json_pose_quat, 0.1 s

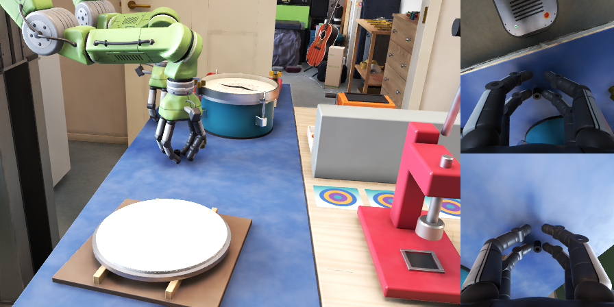R 451 -262 17, 0 0 -100, -82 -57 0, 15, tips 18 -16 146, 18 15 146, -18 16 147, -18 -17 147. L 363 -11 17, 0 0 -100, 31 95 0, 16, tips 19 17 147, 18 -15 146, -18 -16 146, -18 16 147. Base. Camera 630 -1253 459, -6 92 -40, 100 8 4
{"right": {"position": [0.451, -0.262, 0.017], "rotation": [0.001, 0.885, -0.465, -0.002], "gripper": 0.015, "thumb": [0.018, -0.016, 0.146], "index": [0.018, 0.015, 0.146], "middle": [-0.018, 0.016, 0.147], "ring": [-0.018, -0.017, 0.147]}, "left": {"position": [0.363, -0.011, 0.017], "rotation": [0.001, 0.157, 0.988, -0.002], "gripper": 0.016, "thumb": [0.019, 0.017, 0.147], "index": [0.018, -0.015, 0.146], "middle": [-0.018, -0.016, 0.146], "ring": [-0.018, 0.016, 0.147]}, "base": [0.000, 0.000, 0.000]}

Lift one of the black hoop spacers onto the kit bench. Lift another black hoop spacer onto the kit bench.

{"right": {"position": [0.450, -0.262, 0.017], "gripper": 0.022, "thumb": [0.018, -0.019, 0.147], "index": [0.018, 0.019, 0.147], "middle": [-0.018, 0.019, 0.147], "ring": [-0.018, -0.019, 0.147]}, "left": {"gripper": 0.022, "thumb": [0.019, 0.019, 0.147], "index": [0.018, -0.019, 0.147], "middle": [-0.018, -0.019, 0.147], "ring": [-0.018, 0.019, 0.147]}}
